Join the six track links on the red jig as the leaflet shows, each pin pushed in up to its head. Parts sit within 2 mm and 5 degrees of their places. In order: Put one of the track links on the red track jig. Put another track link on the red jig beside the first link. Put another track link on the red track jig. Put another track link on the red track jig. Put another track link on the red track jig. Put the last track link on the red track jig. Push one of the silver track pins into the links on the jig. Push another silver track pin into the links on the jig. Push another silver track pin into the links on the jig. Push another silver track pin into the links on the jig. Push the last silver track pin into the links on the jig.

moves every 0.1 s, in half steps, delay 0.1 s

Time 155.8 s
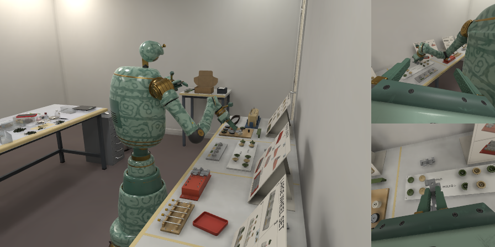C517 R576632656566573483475500403013e512624608 L491579735542507410412525461110e403606794

hold
hold
hold
hold
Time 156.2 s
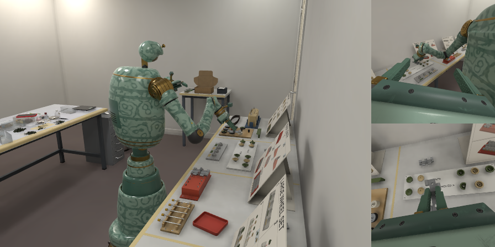C517 R576632656566573482475499403013e512624607 L490579735542506410412525461110e402606793

R503498484504502499500
R509496467513506499500
R514496435521510498500
R517496410529514498500
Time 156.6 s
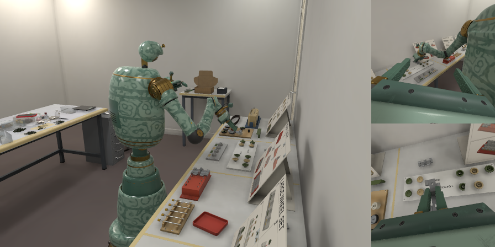C517 R577632652566574484473503404013e511623603 L490579735542506410412525461110e402606793

R519496390534516495500
R519496381536516493500
R514496374535516491500e423456390
R508496373535516491500e407474417
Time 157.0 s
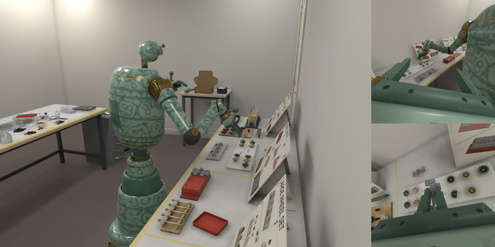C517 R581632631566575495463526411013e504615580 L490579735542506410412525461110e402606793

R501498371531514490500e398490442
R493500370526514491500e400498462
R483502366522512490500e400504479
R475502368518512492500
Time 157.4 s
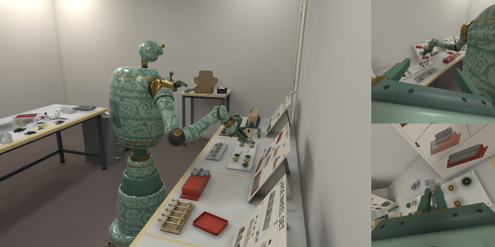C517 R582633605569572505457547423013e484611566 L490579735542506410412525461110e402606793

R462502369512510492500
R453504376507508495500
R437506382e417486495
R425508392496502501500e418484499
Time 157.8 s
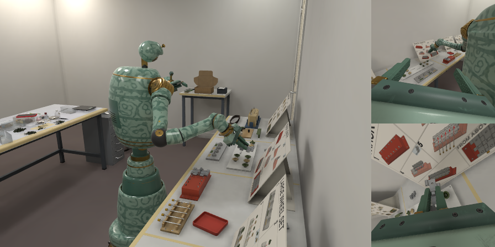C517 R575634578572569508454557432013e465610562 L490579735542506410412525461110e402606793

R412510404487500505500e416480501
R399510415480498508500e413474504
R390510432473494511500e407472513
R379512446467490513500e402476526
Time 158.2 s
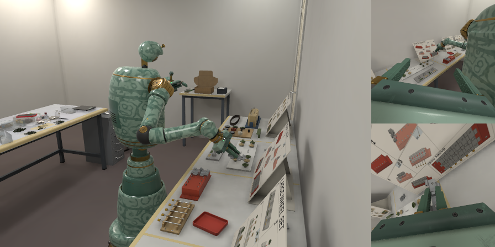C517 R558636557570571504453550428013e448606562 L490579734542506410412525461110e402606793

R371514461460488514500e405500554
R370516475456486513500e401506571
R378522488454484513500e403500580
R388526499454484513500e413494584
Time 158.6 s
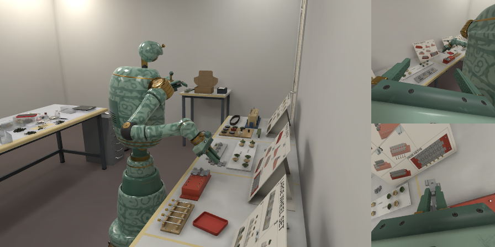C517 R532638548565576489456525414013e427604572 L490579734542506410412525461110e402606793

R415530505465488509500e434500578
R441532506476490505500e462508564
R472528504e482510537
R491520502496498501500
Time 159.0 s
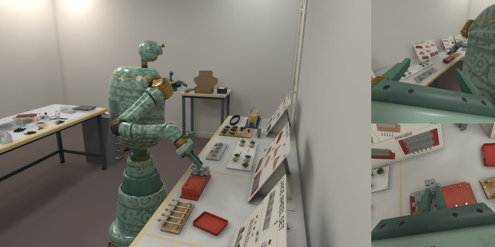C517 R513643547562575476464500407013e413604587 L490579735542506410412525461110e402606793

R500510500
hold
hold
hold
hold
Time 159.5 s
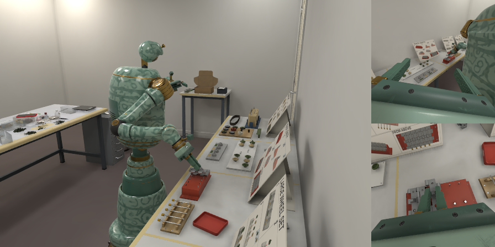C517 R512646548562575476465498406013e412605589 L490579735542506410412525461110e402606793

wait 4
R498498498
hold
hold
hold
R500502502
R499506504502500500500
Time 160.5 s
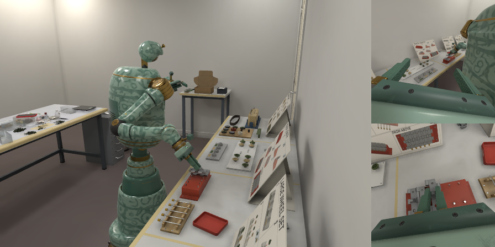C517 R512646547562575476465498406013e412605589 L490579734542506410412525461110e402606793

R499508504
R499510504
R499512506502500500500
R499510506
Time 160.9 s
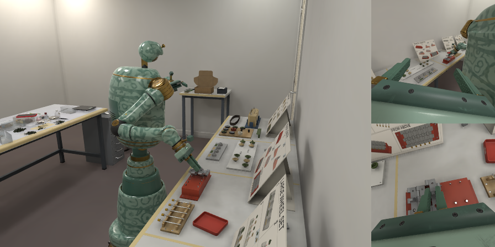C517 R512648548562575476465499406013e412605589 L490579734542506410412525461110e402606793

R499510504502502500500
R501510504502502500500
R501510504502500500500
R499510504
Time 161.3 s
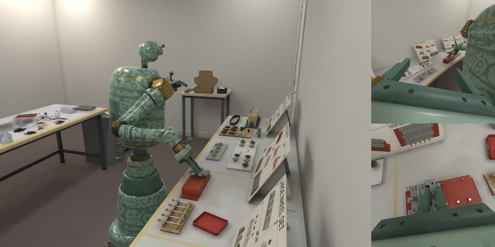C517 R512651549561576477465500406013e412607590 L490579734542506410412525461110e402606793

R498510502
R498510500
R500510500
R500512500
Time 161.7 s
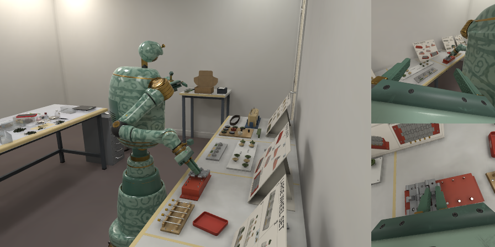C517 R512653549561576477465500406013e413607591 L490579735542506410412525461110e402606793

R500498500
hold
hold
hold
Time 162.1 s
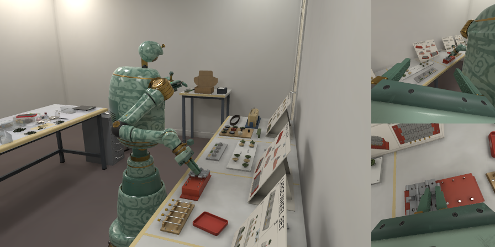C517 R512653549561576477465500406013e413607591 L490579734542506410412525461110e402606793

hold
hold
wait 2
R500496502
R500498502
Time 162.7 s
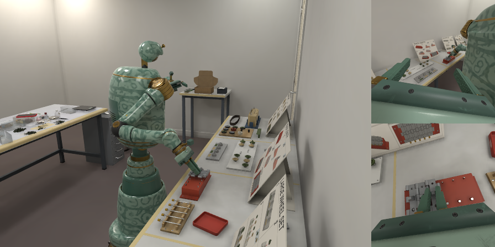C517 R512653549561576477465500406013e413607591 L490579735542506410412525461110e402606793

R498504502
R498510502
R498512500
R500498500500500500500
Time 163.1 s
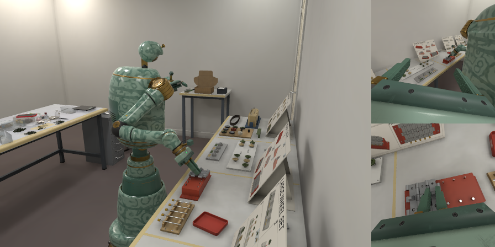C517 R512654550562575477465500406013e413608592 L490579735542506410412525461110e402606793

R498492500500500500500
R498492500
hold
hold
hold
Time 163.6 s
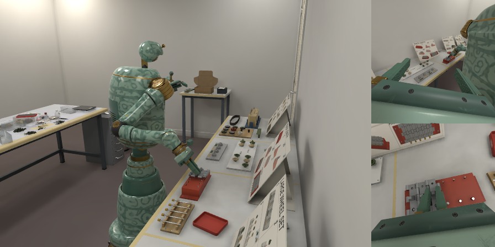C517 R512653550562575477465501406013e412607591 L490579735542506410412525461110e402606793

hold
R498502500
R498508500
R498512500
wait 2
R500498500500500500500
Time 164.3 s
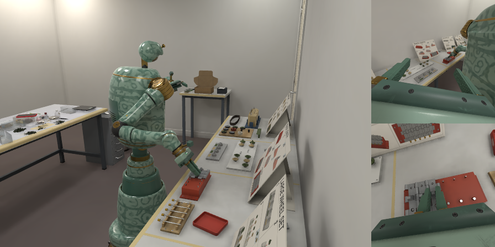C517 R512655550562575478465501406013e413608592 L490579735542506410412525461110e402606793

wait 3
R498500500500500500510
R498500500500500500508
hold
R500494500
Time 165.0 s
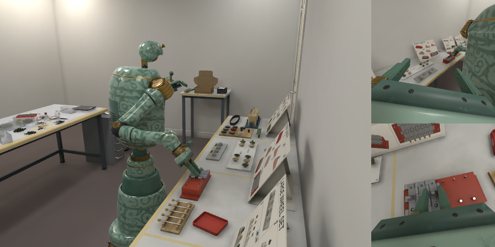C517 R512655550562575478465501406022e413608591 L490579735542506410412525461110e402606793

R500486500
R502472502
R507458506502500500535
R526452514504498499500e508488471
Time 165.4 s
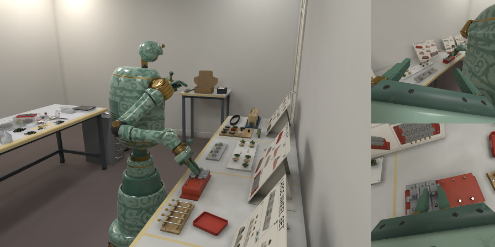C517 R512652550562575478465501406021e412606590 L490579734542506410412525461110e402606793

R548454522507494497500e525498460
R578466537509492494500e548518455
R598478549512492492500e569532453
R610488562512492492500e584544459
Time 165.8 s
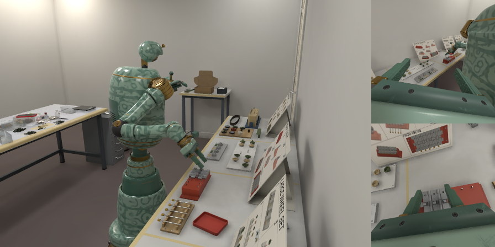C517 R522643555564575483468505405056e417606583 L490579735542506410412525461110e402606793

R612494569509492494500e597550465
R611496573507494495500e603550475
R609498574507494495500e607548486
R609500576e614544493
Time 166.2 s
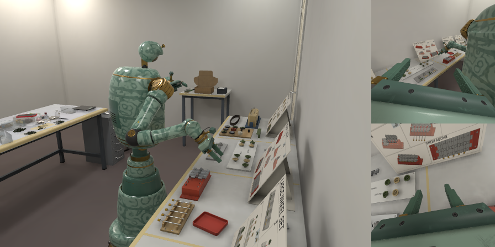C517 R544642568568573491473513405056e436615576 L490579734542506410412525461110e402606793

R606502578505496497500e616540504
R604502579502496498500e614534514
R602504581e614530522
R599506582500498498500e612524532
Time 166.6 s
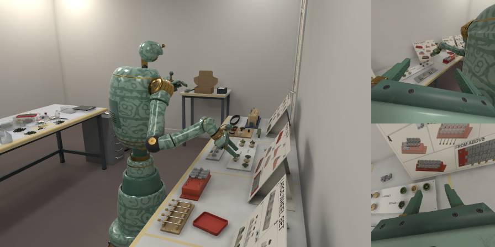C517 R567642585569572495476516404056e461624577 L490579735542507410412525461110e402606793

R598508586500498498500e610520542
R600508589498498500500e610514552
R597510590496498501500e608508562
R593512591496498501500e600502568
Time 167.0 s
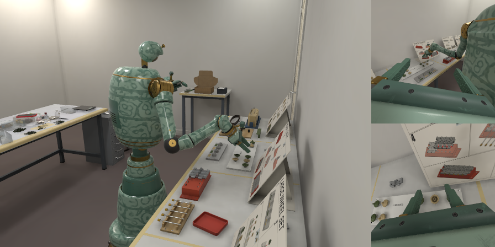C517 R587644603570571495477515404056e484628585 L490579734542506410412525461110e402606793

R593514593496500501500e596496578
R590516595494500501500e591488583
R590518597493500503500e588480586
R584524595493500503500e581472589
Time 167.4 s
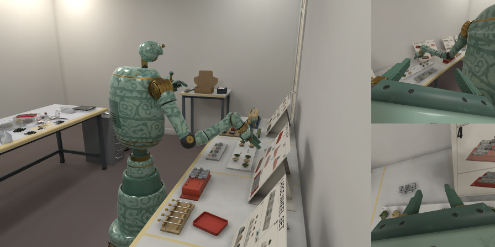C517 R607646622569571491477510403056e504627601 L490579735542507410412525461110e402606793

R580528595491500502500
R568532586491500502500
R556534575493500503500
R536530553496500501500
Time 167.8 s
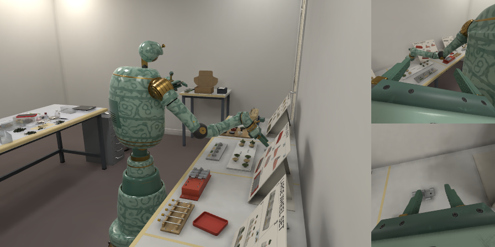C517 R624651640568572485476503403056e520619619 L490579735542506410412525461110e402606793

R519524535498500502500
R506516518
R500508508
hold
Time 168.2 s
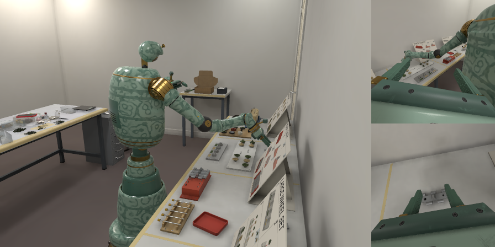C517 R629655647567572483475500403056e526613628 L490579735542506410412525461110e402606793

hold
hold
hold
hold
R498506502500500500469
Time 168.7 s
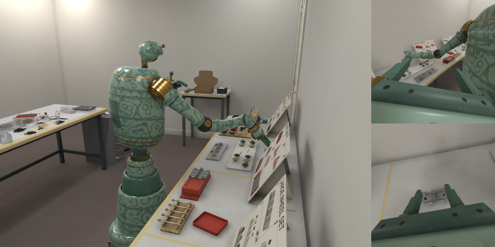C517 R629656648567572483476500403056e526614628 L490579735542506410412525461110e402606793

R499514504
R499522506
R499526506498500500500
R499526504
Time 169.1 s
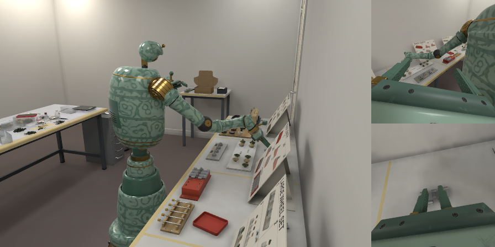C517 R629659649567572483476500403025e526613628 L490579735542506410412525461110e402606793

R500522502
R498514500
R498508500
R498504500
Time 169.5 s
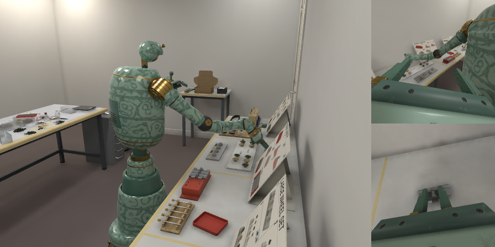C517 R629663649567572483476499403025e526613630 L490579735542506410412525461110e402606793

hold
hold
R500498500500500500475
hold
hold
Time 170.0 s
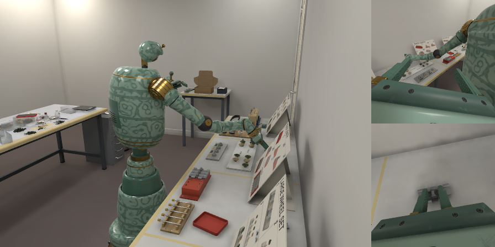C517 R629664649567572483476499403017e526613630 L490579735542506410412525461110e402606793

hold
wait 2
R500492500
R498482500
R496462501500498500500
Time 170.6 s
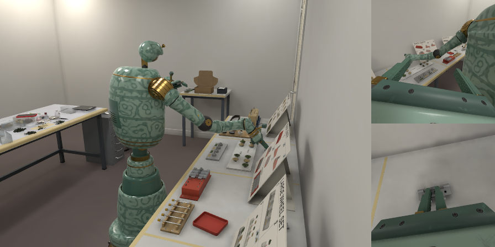C517 R629663649567572483476499403011e526613630 L490579735542506410412525461110e402606793

R489444504500496500500
R476430509500492500500
R458424516500486500500
R437428526500478500500e459540479
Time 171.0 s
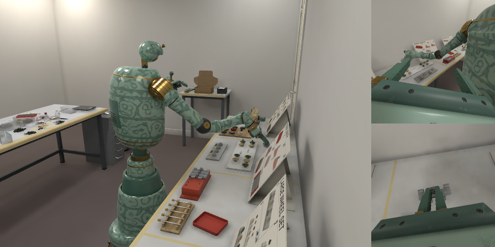C517 R625651651568572486480499402011e524616627 L490579735542506410412525461110e402606793

R419434534498472500500e451546481
R403446543498468500500e445546480
R394454549500464500500e443542480
R387462552500460500500e441536481
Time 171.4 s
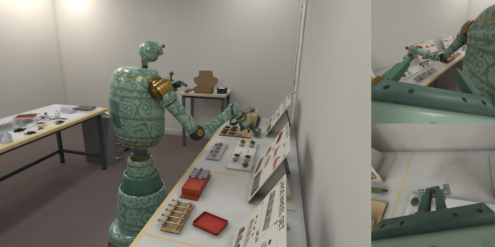C517 R608639658569572500500499400011e515625622 L490579735542506409412525461110e402606793

R384468553500460500500e443532482
R382476555498460500500e444528484
R382482555498460500500e446526485
R389488550500462502500e452520486
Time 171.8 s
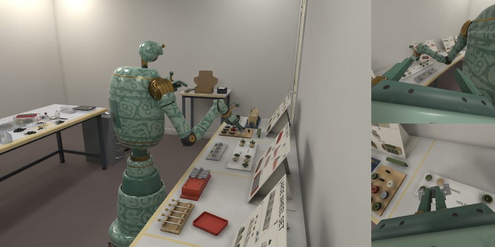C517 R584633668567572519528499404011e502632618 L490579735542506410412525461110e402606793

R403492545500466502500e460516487
R427496534500474500500e470510489
R452500525500482500500e479508492
R477502513
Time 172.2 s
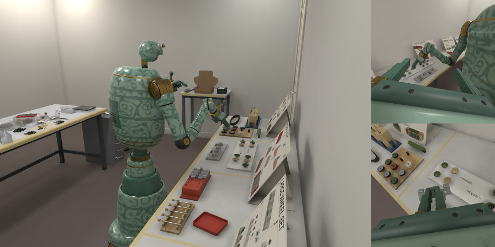C517 R566631676562572533548499412011e494635615 L490579735542506410412525461110e402606793

R491500504
hold
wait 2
R498500500 B499499500
B496496500
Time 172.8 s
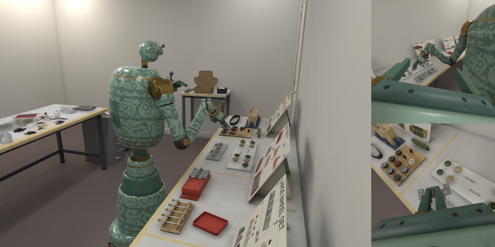C517 R564631677560572534550499413011e493635615 L490579735542506410412525461110e402606793

B493493500
B490490500
B487488500
B483485500
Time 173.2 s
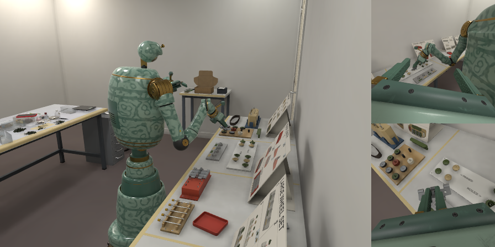C517 R563631673560572534550499413011e492635611 L489579731542506410412525461110e401606789

B481482500
B478480500
B476477500
B473475500
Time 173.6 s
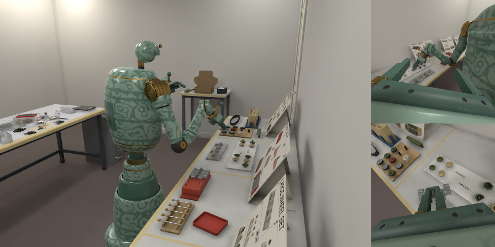C517 R560632663560572534550499413011e488635601 L486579721542506410412525461110e398606779

B470473500
B468470500
B466468500
B464466500
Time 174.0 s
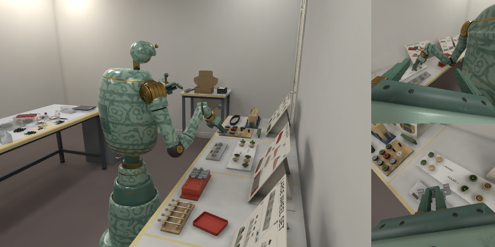C517 R555631648560572534550499413011e484635585 L481579705542506410412525461110e393606764

B462465500
B461464500
B459462500
B458461500
